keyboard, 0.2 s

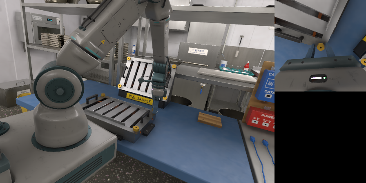R 125 335 723, 0 100 0, 3 0 100, 36. Base. Camera 1221, 3 32 95, 99 -11 0

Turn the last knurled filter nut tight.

> x36
